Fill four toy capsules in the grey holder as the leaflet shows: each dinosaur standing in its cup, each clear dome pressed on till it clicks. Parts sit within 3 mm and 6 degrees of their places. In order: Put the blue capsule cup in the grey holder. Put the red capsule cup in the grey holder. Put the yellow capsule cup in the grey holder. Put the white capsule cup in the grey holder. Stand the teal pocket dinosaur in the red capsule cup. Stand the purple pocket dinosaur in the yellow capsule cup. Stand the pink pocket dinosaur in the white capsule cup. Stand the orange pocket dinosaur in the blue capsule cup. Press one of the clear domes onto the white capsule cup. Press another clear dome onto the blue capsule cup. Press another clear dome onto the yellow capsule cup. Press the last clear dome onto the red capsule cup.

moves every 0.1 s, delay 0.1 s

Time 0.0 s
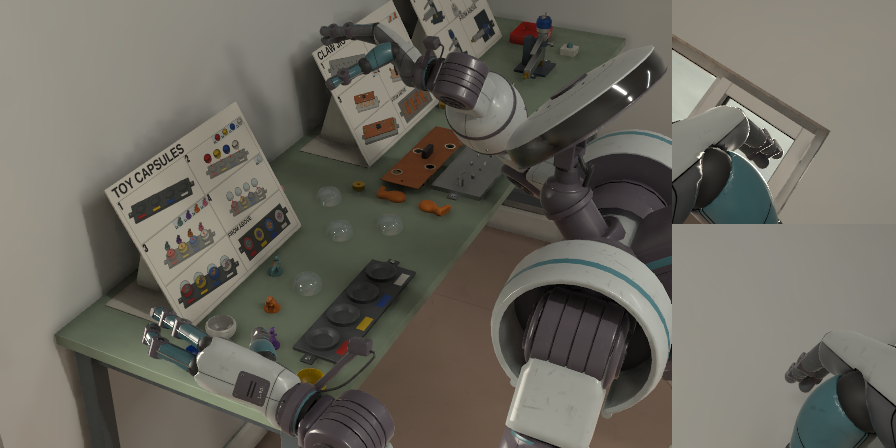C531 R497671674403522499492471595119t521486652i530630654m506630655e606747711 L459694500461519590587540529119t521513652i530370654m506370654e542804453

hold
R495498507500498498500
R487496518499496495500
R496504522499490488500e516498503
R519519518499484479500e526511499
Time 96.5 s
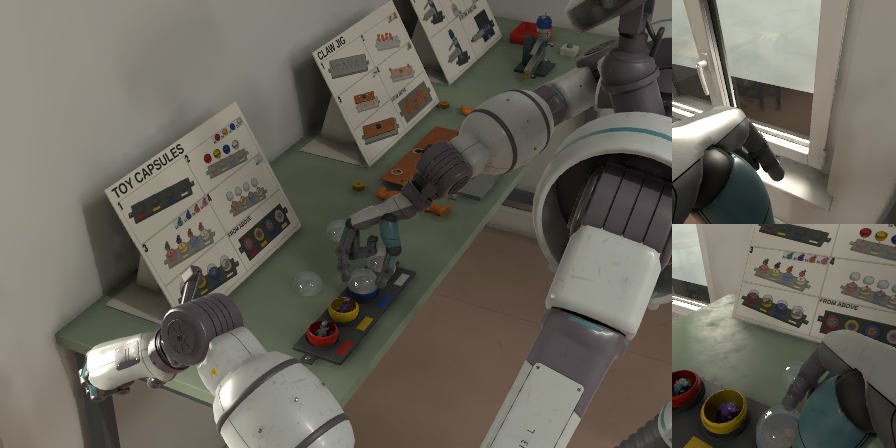C531 R512763629485588456405499531030t522523653i522591655m509555578e639693710 L420740527488587549597500523040t522483653i522401655m508446592e535739437

Rt502517497
hold
hold
Rt501509499i501491499
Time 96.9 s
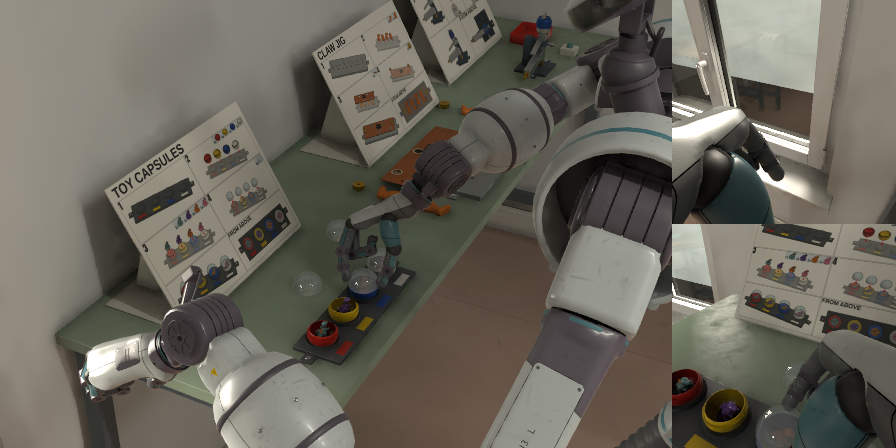C531 R513763629486588455405500530030t522523653i522591655m509555578e639692711 L420740527488587549597500523040t522483653i522401655m508446592e535739437

Rt499500500i500500501
Rt500499500i500501500
hold
Rt500499500i500500499
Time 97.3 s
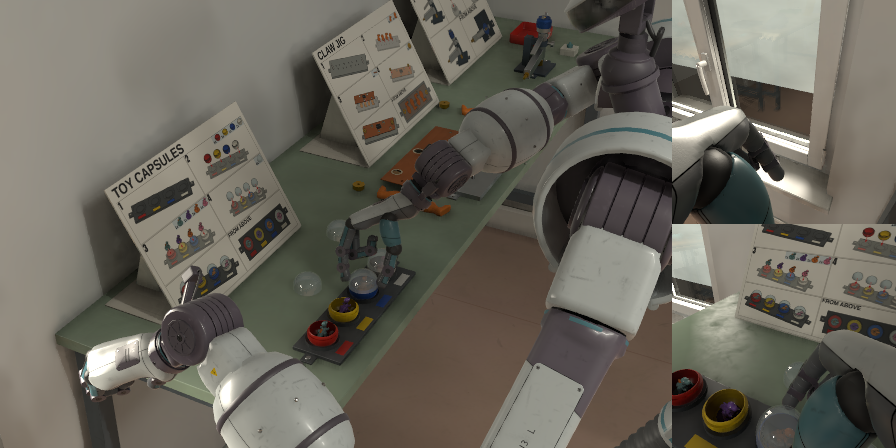C531 R513763629486588455405500530032t522522653i521593655m509555578e639692711 L420740527488587549597500523040t522483653i522401655m508446592e535739437

Rt500499500
Rt500495500i500504500m500500501
Rt500492500i500509500m500499507
Rt499493500i500509500
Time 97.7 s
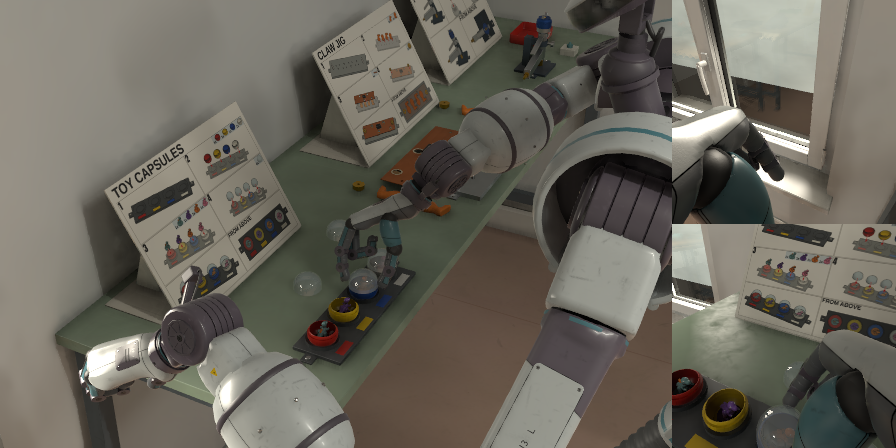C531 R513763629486588455405500530037t522519653i521596655m509555579e639692711 L420740527488587549597500523040t522483653i522401655m508446592e535739437

Rt499497500i500504500m500500507
Rm500500507
Rt500501500m500500507
R501494502
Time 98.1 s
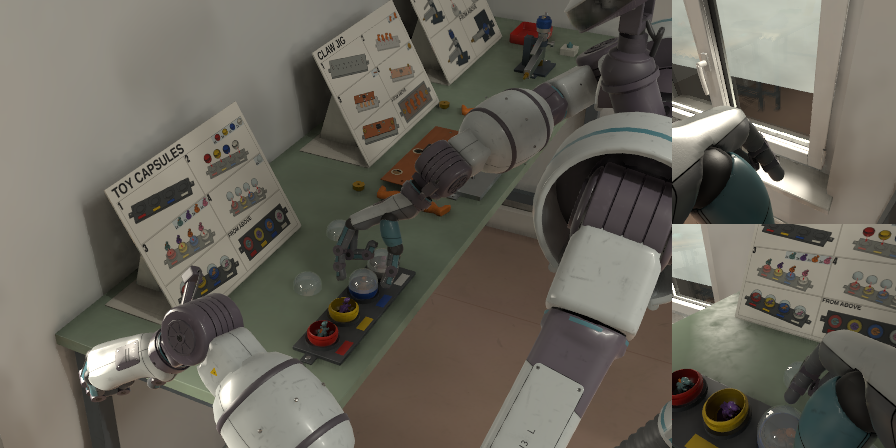C531 R513763629486588455405500530044t521514653i521602655m509554589e639692711 L420740527488587549597500523040t522483653i522401655m508446592e535739437

R502484505
R503474515501503500500
R504467527500509500500
R505471537500517500500e521478504
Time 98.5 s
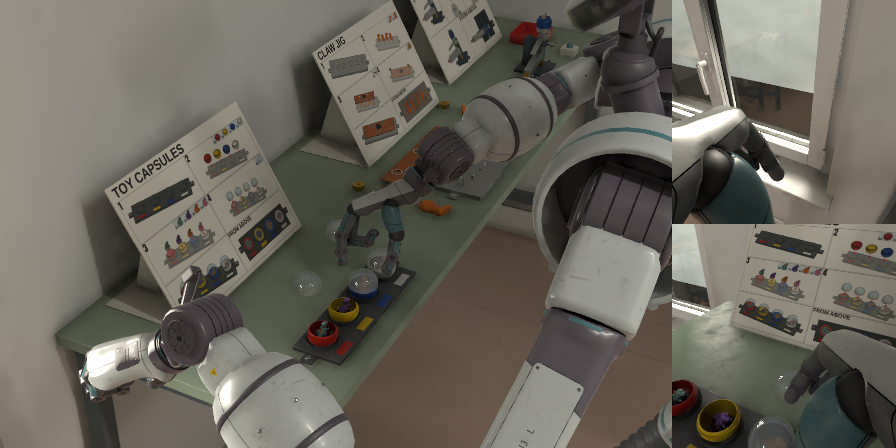C531 R513755633484588456406500533043t522515653i521602655m509554592e642688712 L420740527488587549597500523040t522483653i522401655m508446592e535739437

R504482544500525500500e519485502
R502494547499530500500e515494500
R500500549499532500500e509500499
R500504549500532500500
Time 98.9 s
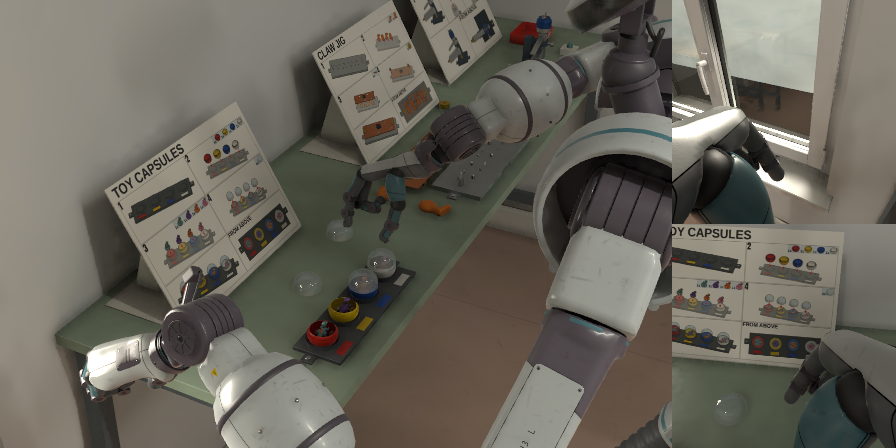C531 R514748652469588463424500565043t522515653i521602655m509554592e650682713 L421740527488587549597500523040t522483653i522401655m508446592e535739437

R500506548501531500500
R501508547501531500500
R500509546501532500500
R500510541501528500500
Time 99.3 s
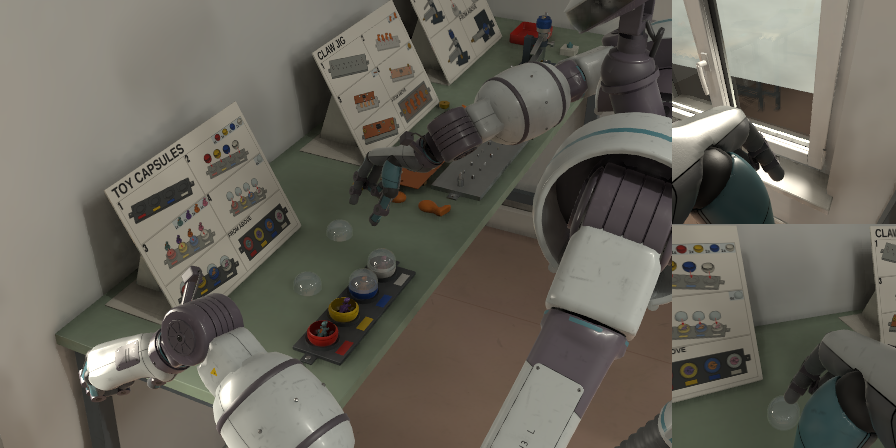C531 R514750674456587480460501592043t522515653i521601655m509554592e651684712 L420740527488587549597500523040t522483653i522401655m508446592e535739437

R499510531501521499500e486511498
R499507519501514499500
R499503508
hold
